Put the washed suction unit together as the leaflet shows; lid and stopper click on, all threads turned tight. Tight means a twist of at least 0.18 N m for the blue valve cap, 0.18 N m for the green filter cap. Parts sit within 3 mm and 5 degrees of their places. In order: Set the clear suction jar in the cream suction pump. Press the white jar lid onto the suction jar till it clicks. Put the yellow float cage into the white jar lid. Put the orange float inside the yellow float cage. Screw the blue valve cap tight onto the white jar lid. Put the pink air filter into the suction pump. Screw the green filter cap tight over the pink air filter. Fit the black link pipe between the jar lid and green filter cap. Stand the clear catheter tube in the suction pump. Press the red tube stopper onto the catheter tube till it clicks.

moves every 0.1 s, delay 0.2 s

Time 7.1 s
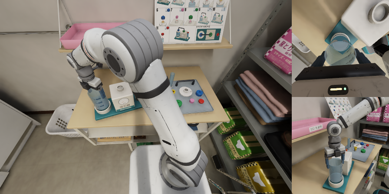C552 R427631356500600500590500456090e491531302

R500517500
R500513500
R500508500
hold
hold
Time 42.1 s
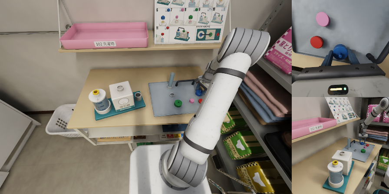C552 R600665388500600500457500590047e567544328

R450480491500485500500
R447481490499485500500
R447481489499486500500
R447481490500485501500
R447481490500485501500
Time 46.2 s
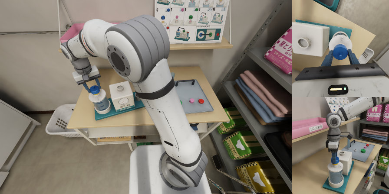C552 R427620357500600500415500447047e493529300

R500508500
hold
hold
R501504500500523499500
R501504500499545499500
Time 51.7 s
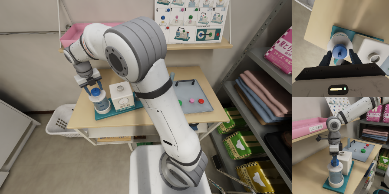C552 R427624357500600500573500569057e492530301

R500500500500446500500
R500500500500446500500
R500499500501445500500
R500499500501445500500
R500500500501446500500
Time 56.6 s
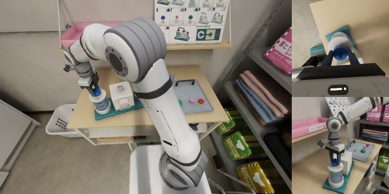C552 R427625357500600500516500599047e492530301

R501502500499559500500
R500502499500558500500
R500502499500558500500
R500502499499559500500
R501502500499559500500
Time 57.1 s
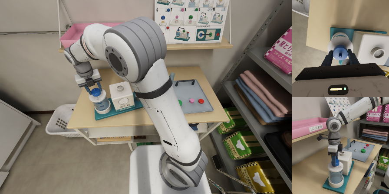C552 R427625357500600500593500537047e492530301

R501501500499559500500
R500501499499559500500
R500501499500558500500
R500501500500558500500
R500501500500558500500
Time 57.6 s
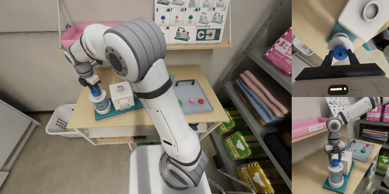C552 R427625357500600500579500438047e492530301

R500501500500558500500
R500500500500558500500
R500500500500555500500
R500500500500538500500
R500500500500520500510
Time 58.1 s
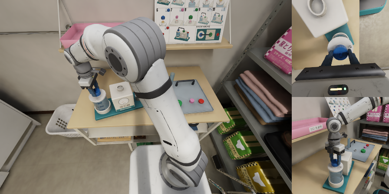C552 R427625357500600500487500401047e492530301

R500499500
R500498500500498500500
R500498500500477500500
R500499500500455500500
R500500500500444500500
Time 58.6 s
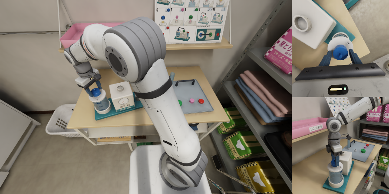C552 R427625357500600500453500412057e492530301

R500500500501442500500
R501500500501442500500
R500500500500441500500
R500500500500441500500
R500500500500442500500
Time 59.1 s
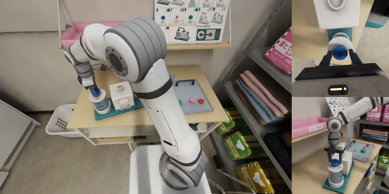C552 R427625357500600500542500409057e492530301

R500500499501442500500
R500500500501442500500
R500500500500441499500
R500499500500441499500
R500500500500442500500
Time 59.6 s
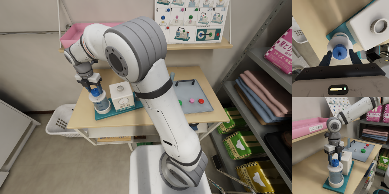C552 R427625357500600500600500491057e492530301

R500500500500442500500
R501500500501442500500
R500500500501441500500
R500499499500441500500
R500499500500442500500
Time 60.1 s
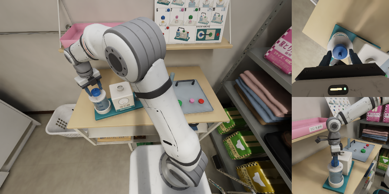C552 R427625357500600500558500582057e492530301

R500500500500442500500
R500500500501442500500
R500500500501441500500
R500500500501445500500
R500500500500465500500
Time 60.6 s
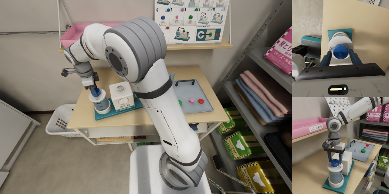C552 R427625357500600500458500591057e492530301

R500500500500486500500
hold
R500499500500500500460
R500499500500501500460
R500500500500501500460
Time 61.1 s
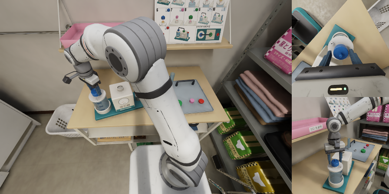C552 R427625357500600500418500557057e492530301

R500500500500500500460
R500500500500500500460
R500500500500500500490
R501500500500500500490
R501500500500500500490
hold
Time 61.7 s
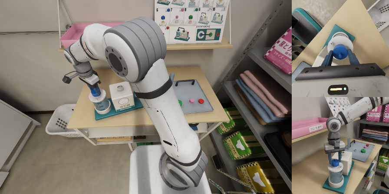C552 R427625357500600500418500558047e492530301

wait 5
R500501500
hold
hold
R500504500
R500506500500504500500
R500506500500522500500
R501506500500543500500
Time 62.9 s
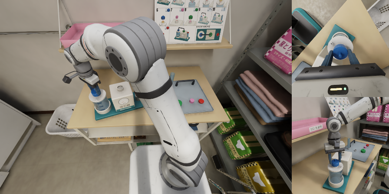C552 R427625357500600500418500558047e492530301

R501506500500554500500
R501506500500556500500
R501506500500557500500
R501506500500557500500
R501506500500557500500
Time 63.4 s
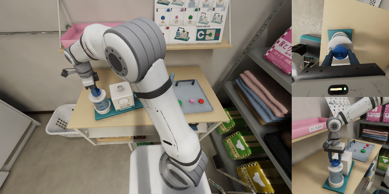C552 R426625357500600500474500597047e492530301

R500505500500557500500
R501505500499557500500
R501505500499557500500
R501505500499557500500
R501505500499557500500
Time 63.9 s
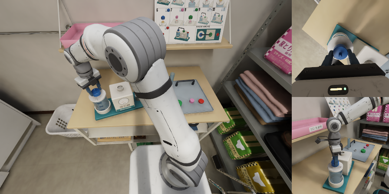C552 R426625357500600500568500573047e492530301

R501505500499557500500
R501505500499557500500
R500505500499557500500
R500505500499557500500
R501505500499557500500
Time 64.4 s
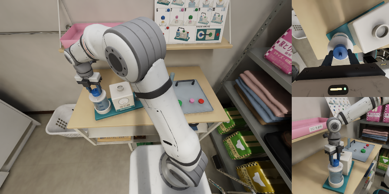C552 R427625357500600500598500482047e492530301

R501505500499557500500
R501504500500557500500
R501505500500555500500
R501508500500543500500
R501511500500530500500
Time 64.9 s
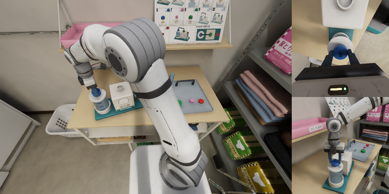C552 R426625357500600500538500407047e492531301

R501511500500519500500
R501511500500512500500
R502511500499507499500
hold
hold
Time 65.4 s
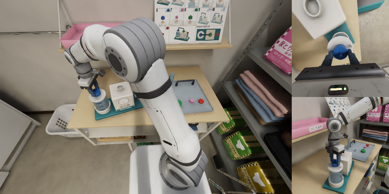C552 R426625357499600500488500401047e492531301

R502511500499505499500
R502511500499509499500
R502511500499508499500
hold
hold
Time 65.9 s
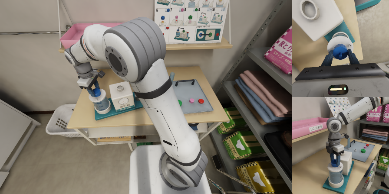C552 R426625357499600500480500402047e492530301

R502511502
R502511504500502498500
R503511505500506498500
R503511504500510499500
R502511504500509499500
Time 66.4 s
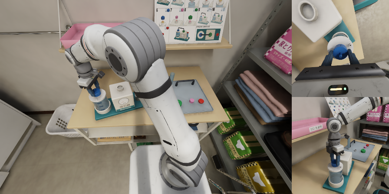C552 R426625358499600500477499403047e492531302

hold
hold
hold
R502511504501506499500
R502511504501511499500
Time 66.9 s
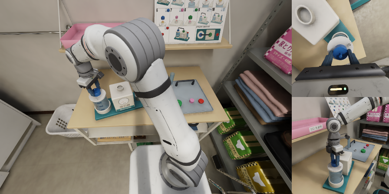C552 R426625358499600499468498405047e492531303

hold
R502510504501505498500
hold
hold
R502505501
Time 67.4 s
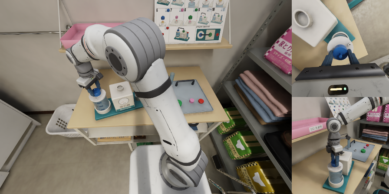C552 R426626358499600499460498408047e492531302

R501501499501500499500
R501500499501490499500
R501500499501481499500
R500500500501485499500
hold
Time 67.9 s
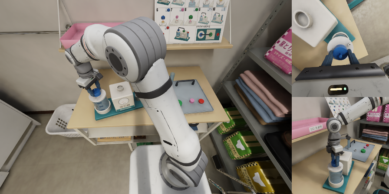C552 R427625357499600499464499407047e492530301

R500500500500499500500
hold
hold
R500500500500500500512
hold
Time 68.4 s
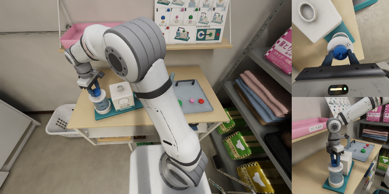C552 R427626357500600500477500403047e492530301

hold
hold
R501497500
R503485500500499500500
R509473501500497500489
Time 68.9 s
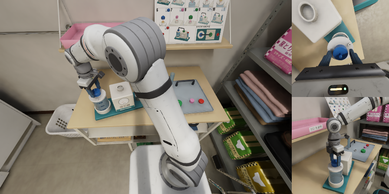C552 R427626357500600500477500403059e492530301

R528478503500493500500
R547491505500491500500
R557499505500490500500
R558500505500489499500
R558503505500489499500
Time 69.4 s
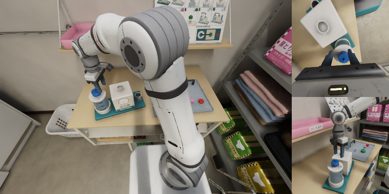C552 R440618358499600500487499401048e500526297

R558505506500489499500
R558508506501489500500
R556510506501489500500
R556513505500489499500
R555516506500489499500
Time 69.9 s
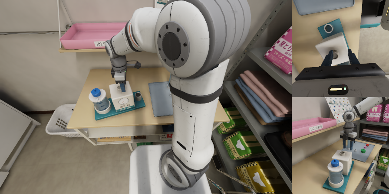C552 R470620361499600500507500400048e515520292

R555518506500489499500
R555518505500489499500
R555518505500490499500
R555518506500490499500
R555518506500489499500
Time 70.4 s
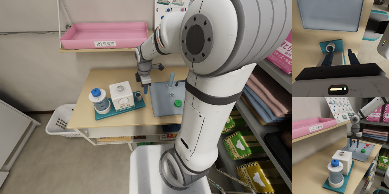C552 R499629363500600499526500403048e524518290

R555518506501489499500
R555518505501489499500
R555518506500489499500
R555519506500489499500
R556519507500489499500
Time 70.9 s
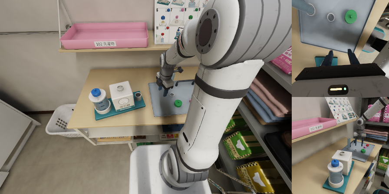C552 R527638365500600500544500410048e531519294

R556518506500489499500
R555518506500489499500
R555518506500489499500
R555518506500490499500
R556518507500490499500
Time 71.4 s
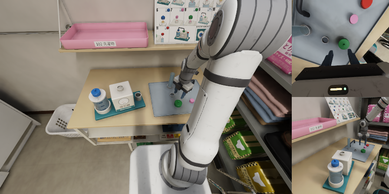C552 R556648367500600500561500421048e540522303

R553519506500490500500
R541522505500492500500
R526522504500495499500
R511515502
hold
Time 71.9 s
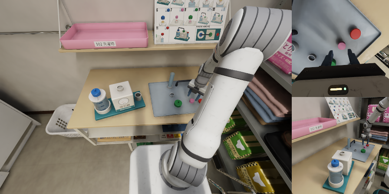C552 R580658370499600499573500432048e554529313

R500500500
hold
hold
hold
R499505500
R499511500501500500493
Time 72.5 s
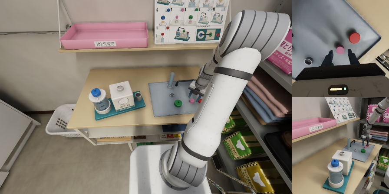C552 R582660370500600499574499433048e556531315

R500514500
R500513500500500500500
hold
R500503500
R500500500
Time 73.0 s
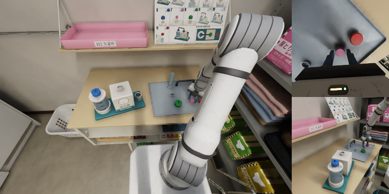C552 R582666370500600500574500433041e557533318

R500500500500500500460
hold
hold
hold
R499492500500497500500
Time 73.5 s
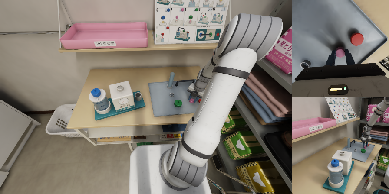C552 R582666370500600500574500433030e558533319

R498477500500493500500
R487468499500488500500
R469470499500484500500
R454477499500482500500
R449481498500481500500
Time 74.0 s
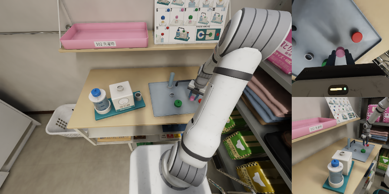C552 R579657370500600500582500442030e554530314

R448482498500481501500
R448483498499481501500
R448483498499481501500
R448483498500480501500
R448482498500480501500
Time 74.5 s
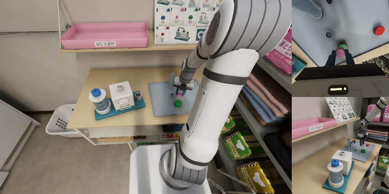C552 R552647370501600500596499473030e541523305

R448482499500481500500
R448482499500481500500
R448482498500481501500
R449483498500481501500
R449483499500481501500
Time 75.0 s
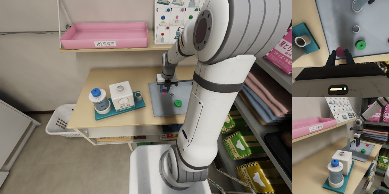C552 R526638369501600500600499508030e531520298

R448482499500481501500
R448482498500481501500
R448482498500481500500
R448483499500481500500
R448483499499481500500
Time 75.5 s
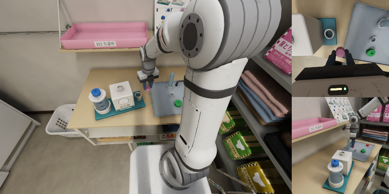C552 R499629368500600500591500541030e524519294

R449483498499481501500
R449482498500481501500
R449482498500481501500
R455489499500484500500
R466501499500489500500
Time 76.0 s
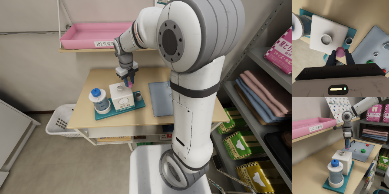C552 R472620368500600500572500569030e516521295

R480507499500494501500
R492504500500497501500
hold
hold
hold
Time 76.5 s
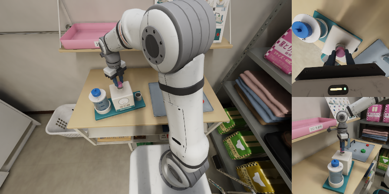C552 R460619368500600500561500580030e510523299

R500504499
R500508499
R499511499
R500510500
R500511500
R500512500
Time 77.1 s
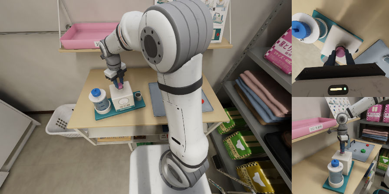C552 R459623367500600500561500579030e509524299

R500512500
R500511500
hold
hold
R500504500
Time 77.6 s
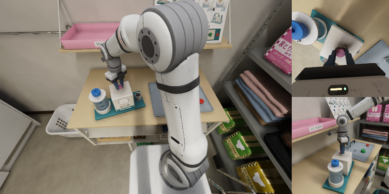C552 R459626368500600500561500579030e508524301

R500501500500500500513
R500500500
hold
hold
R501497500
R504487500500497500500
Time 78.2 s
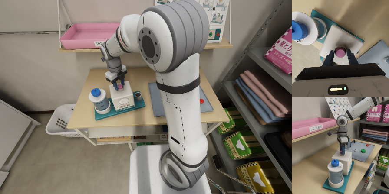C552 R459626368500600500561500579043e508524300

R510478499500494500525
R526484499500488500500
R543498499500483500500
R552506499500481499500
R553507499500481499500
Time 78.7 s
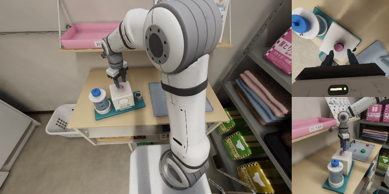C552 R464620367500600500553500585049e512522297

R552508499500481499500
R552509499500481500500
R551510499500481499500
R551512499501481499500
R550515499500481499500
